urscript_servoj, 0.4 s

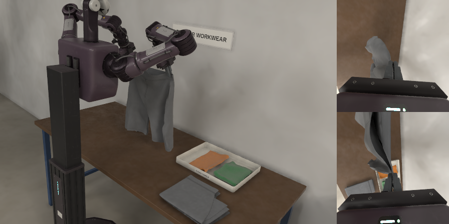R joints 137 52 -105 129 -84 10 78, 453 -188 1355, 45 -2 -89, 89 -3 45, 3. L joints 146 42 -116 126 -72 13 79, 464 150 1357, 46 -1 -89, 89 -4 46, 3. Torso joints 943. Base. Camera -802 -1220 1757, 72 59 -36, 65 -75 8
servoj([2.3905, 0.9001, -1.8327, 2.2452, -1.4643, 0.1687, 1.3571]) # right
rq_move(248) # right
servoj([2.5499, 0.7406, -2.0289, 2.2026, -1.2579, 0.2340, 1.3788]) # left
rq_move(248) # left
set_torso([0.943])
set_base([0.000, 0.000, 0.0000])

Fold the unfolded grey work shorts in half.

servoj([2.3914, 0.9015, -1.8320, 2.2469, -1.4645, 0.1679, 1.3581]) # right
rq_move(249) # right
servoj([2.5506, 0.7408, -2.0284, 2.2030, -1.2586, 0.2343, 1.3800]) # left
rq_move(243) # left
set_base([0.000, 0.000, 0.0002])
